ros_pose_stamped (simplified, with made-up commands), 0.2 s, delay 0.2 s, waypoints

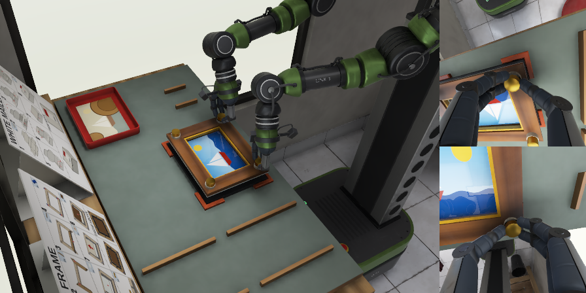R 619 -147 959, -1 -16 -99, 2 -99 16, 16, tips 0 -18 145, 12 15 146, -12 15 146. L 618 70 960, -7 -14 -99, 38 91 -16, 15, tips 0 18 145, 12 -14 145, -12 -16 146. Base. Camera 1182 752 1886, -37 -60 -71, -87 49 5
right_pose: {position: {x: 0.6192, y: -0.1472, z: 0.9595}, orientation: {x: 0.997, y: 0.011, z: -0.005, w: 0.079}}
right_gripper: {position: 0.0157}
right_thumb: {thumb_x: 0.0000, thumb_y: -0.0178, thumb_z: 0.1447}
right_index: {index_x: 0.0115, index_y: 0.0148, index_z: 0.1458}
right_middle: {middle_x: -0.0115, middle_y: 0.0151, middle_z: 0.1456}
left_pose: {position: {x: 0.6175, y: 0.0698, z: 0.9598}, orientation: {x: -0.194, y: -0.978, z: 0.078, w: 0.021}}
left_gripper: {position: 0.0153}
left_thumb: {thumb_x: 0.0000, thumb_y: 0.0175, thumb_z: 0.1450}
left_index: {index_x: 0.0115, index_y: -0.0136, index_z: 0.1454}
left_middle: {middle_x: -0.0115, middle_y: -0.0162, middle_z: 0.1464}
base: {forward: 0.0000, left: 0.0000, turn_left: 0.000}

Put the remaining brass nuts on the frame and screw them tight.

right_pose: {position: {x: 0.6218, y: -0.1472, z: 0.9595}, orientation: {x: 0.816, y: -0.574, z: -0.038, w: 0.057}}
right_gripper: {position: 0.0018}
right_thumb: {thumb_x: 0.0000, thumb_y: -0.0094, thumb_z: 0.1418}
right_index: {index_x: 0.0115, index_y: 0.0098, index_z: 0.1441}
right_middle: {middle_x: -0.0115, middle_y: 0.0101, middle_z: 0.1443}
left_pose: {position: {x: 0.6214, y: 0.0699, z: 0.9602}, orientation: {x: -0.728, y: -0.682, z: 0.046, w: 0.049}}
left_gripper: {position: 0.0011}
left_thumb: {thumb_x: 0.0000, thumb_y: 0.0081, thumb_z: 0.1420}
left_index: {index_x: 0.0115, index_y: -0.0099, index_z: 0.1443}
left_middle: {middle_x: -0.0115, middle_y: -0.0081, middle_z: 0.1434}
base: {forward: 0.0007, left: 0.0000, turn_left: 0.000}
